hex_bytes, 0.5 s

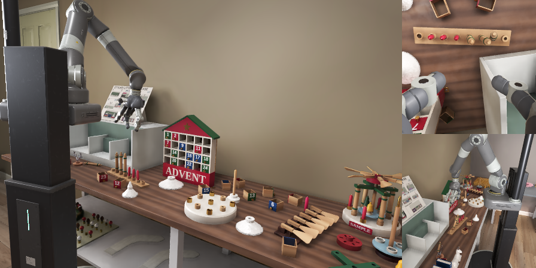R -378 213 1435, -8 100 -2, -74 -4 67, 62, tips 0 -44 176, 30 123 158, 0 41 178, -30 125 157. Base. Camera 517, 1 16 99, 100 -5 0

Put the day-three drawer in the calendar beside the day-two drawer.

AF3D178D47CF9009CA97B800800800800800800800800800800800800800800800
